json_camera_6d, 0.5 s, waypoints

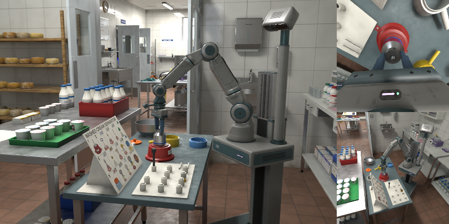R -51 99 1890, 0 98 18, -55 -15 82, 43. Base. Camera 609, 0 -98 -18
{"arm": {"position": [-0.051, 0.099, 1.890], "rotation": [-0.834, 0.102, -0.542, -0.552, -0.152, 0.820], "gripper": 0.043}, "base": [0.000, 0.000, 0.000]}

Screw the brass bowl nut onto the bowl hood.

{"arm": {"position": [-0.050, 0.080, 1.886], "rotation": [-0.834, 0.102, -0.543, -0.552, -0.151, 0.820], "gripper": 0.066}, "base": [0.000, 0.000, 0.000]}
